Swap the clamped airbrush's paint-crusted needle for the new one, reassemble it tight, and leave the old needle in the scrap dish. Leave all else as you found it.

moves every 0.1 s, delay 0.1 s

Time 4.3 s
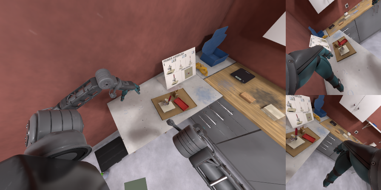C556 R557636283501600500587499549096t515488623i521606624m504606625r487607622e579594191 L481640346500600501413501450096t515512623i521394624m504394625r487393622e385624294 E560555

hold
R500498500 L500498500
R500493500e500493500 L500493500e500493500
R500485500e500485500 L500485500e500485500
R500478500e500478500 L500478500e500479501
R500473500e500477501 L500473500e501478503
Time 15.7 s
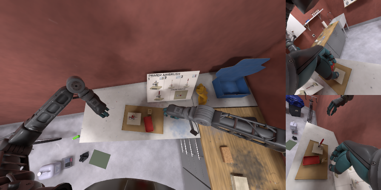C569 R542665279500600500410500544016t516532623i524562625m506563624r490540565e633579227 L440658285501600500435501576031t515476624i524430625m506430625r490460566e371615234 E506569

R523524486500483500500t499496501i500503500m500502501r500500501 L536518499500553500500e545516547
R516517490500488500500t499492502 L535517499500552500500e537499550
R509511493500493500500 L535518498500551500500e531484553
R504505497 L534520498501552500500e533478553
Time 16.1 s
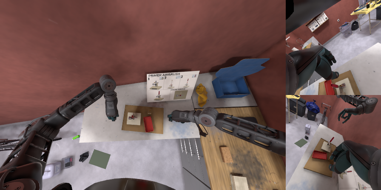C569 R551674274500600500403500524019t515530624i523564625m506564625r490540566e634579223 L454665285501600499504501600032t515477624i524429625m506430625r490460567e388621254 E506569

R501501499500499500500 L536523497500553499500e540477550
L536526497500554499500e546474548
L535528497500553500500e551469545
L532530497500550500500e555467539
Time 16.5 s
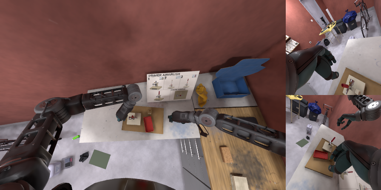C569 R551675274500600500403500523021t515529624i523565625m506565625r490540566e634579223 L469675285500600499571501571032t515477624i524429625m506430625r490460567e405612274 E506569

L527527497500544500500e551470529
R500500500 L519520498500532500500e541476519
L512512498500520500500e526485510
Le511493504
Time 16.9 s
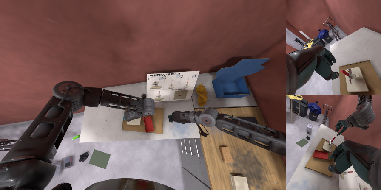C569 R551675274500600500403500523021t515529624i523565625m506565625r490540566e634579223 L479684284499600500597501523032t515477624i524429625m506430625r490460567e425600287 E506569

hold
hold
hold
L500504501t500497500i500501500m500501500
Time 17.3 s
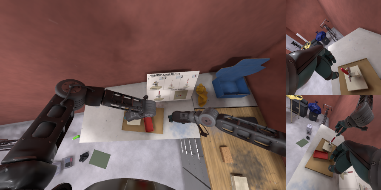C569 R551675274500600500403500523021t515529624i523565625m506565625r490540566e634579223 L480685284499600500598501519032t515477624i524429625m506430625r490460567e428598288 E506569

L499508503t501491498i500504499m500504499r500500498e504498501
L499515505t500496499i500502499m500502499r500500499e506501500
L499520507t501490497i499505499m500505498r500500498e506504499
L498524506t500500501i500499500m500501500r500500501
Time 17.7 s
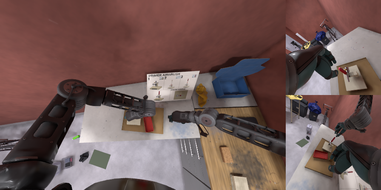C569 R551675274500600500403500523021t515529624i523565625m506565625r490540566e634579223 L479689286499600500598501519023t515471623i524432624m506433624r490460565e430598288 E506569

L499525504t500496499i500502500m500503500r500500499
L500523502t499507502i501498501m500497501r500500501
L500521501500501499500i500499501
L499515500m500497501
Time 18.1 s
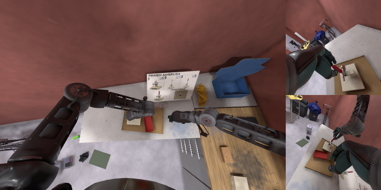C569 R552675274500600500403500523021t515529624i523565625m506565625r490540566e634579223 L479699287499600499598501519022t515470624i524433625m506434625r490460565e432602286 E506569

L500510499
hold
hold
L500500501
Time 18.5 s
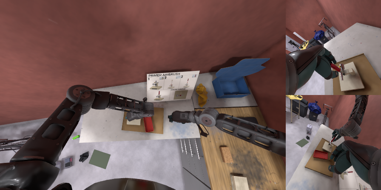C569 R551675274500600500403500523021t515529624i523565625m506565625r490540566e634579223 L479702287499600499598501518027t515474625i523432625m506432625r490460566e433605285 E506569

hold
Lt500494500i500505500m500505500
hold
Lt500494500i500505500m500505500
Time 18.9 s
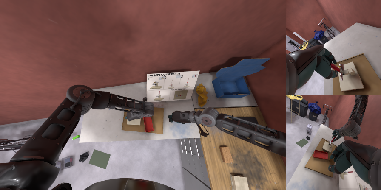C569 R551675274500600500403500523021t515529624i523565625m506565625r490540566e634579223 L479703287500600499598501518022t515471625i524435625m506434625r490460566e433605285 E506569

Lt500495500i500505500m500505500
Lt500495500i500505500m500505500
Lt500495500i500505500m500505500
Lt500495500i500506500m500500499
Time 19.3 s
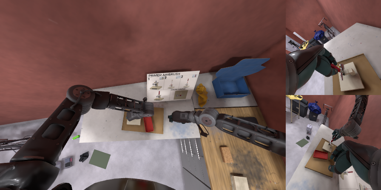C569 R551675274500600500403499523021t515529624i523565625m506565625r490540566e634579223 L479703287499600499598501518010t515465625i524440626m506439626r490460566e433605285 E506569

Lt500497499i500502499m500502499
Lt501490496i499505497m500506497r500500498
Lt501487495i498506497m500509497r500500497
Lm500508497r500500497
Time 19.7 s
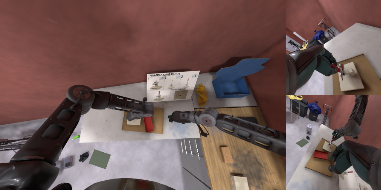C569 R551675274500600500403500523021t515529624i523565625m506565625r490540566e634579223 L479703287500600499598501518007t515463624i524442625m506440625r490460565e433605285 E506569

Li499507498r500500497
Li499507498r500500497
Lr500500497
hold
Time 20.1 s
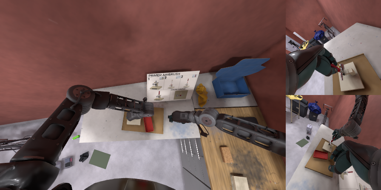C569 R551675274500600500403500523021t515529624i523565625m506565625r490540566e634579223 L479703287499600499598501518006t515462624i524442625m506441625r490460561e433605285 E506569

L500499500500499500500t501487495r500499497
L500499500500493500500t501486495i498507497
L500500500500485500500i498508497m499508497r500499498
L500500501500474500500r500499498
L500499500500463501500
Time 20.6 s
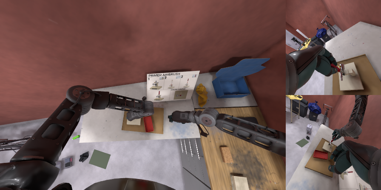C569 R551675274500600500403500523021t515529624i523565625m506565625r490540566e634579223 L479703287500600499596501528006t515462624i524442625m506441625r490459557e433606285 E506569

L500499500499452501500e484509493
L500499500499444500500
L500499499500440500500t506486495m500509496r500499500
L500499499500440500500i498506498e461507488
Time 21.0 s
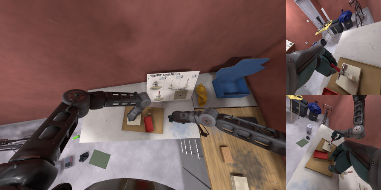C569 R551675274500600500403499523021t515529624i523565625m506565625r490540566e634579223 L478703288500600499561501579005t512462624i524443625m506440626r490458556e426610282 E506569

L500499499500440500500
L500499499500440500500t502486495m500505497
L500499499499440500500i498508497e451502478
L501499499499440500500t501485495i498509497
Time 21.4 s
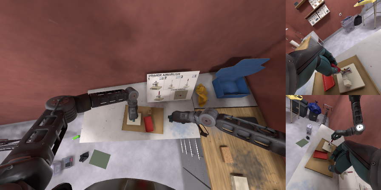C569 R551675274499600500403499523021t515529624i523565625m506565625r490540566e634579223 L478703287500600500480500598005t516462624i524442625m506443625r490457556e409613276 E506569

L501499499500440500500t501483493i498510496m500506497
L501499498500441500500t500485494i499509497m500505498e455495472
L502499499500447500500t501482493
L502499499500455499500t501480492i498510496m500507497
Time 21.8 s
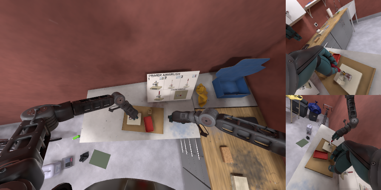C569 R551675273499600500403499523021t515529624i523565625m506565625r490540566e634579223 L477703287500600500414500550005t516463624i524443625m506443625r490457556e390612265 E506569

L503498499500459499500t502479491e479508469
L503498499500461499500t502479492e484522457
L503498500500461500500e490527452
L503498500500461500500
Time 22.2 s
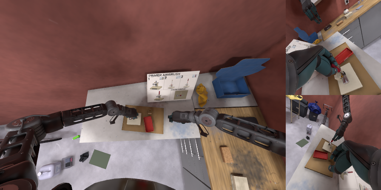C569 R551675274499600500403499523021t515529624i523565625m506565625r490540566e634579223 L477703287500600500400500492005t515463624i524444625m506443625r490457556e381615253 E506569

L504498501501458500500
L504498501501456501500
L503498502501453501500
L503498503500447501500t505478491i498508497
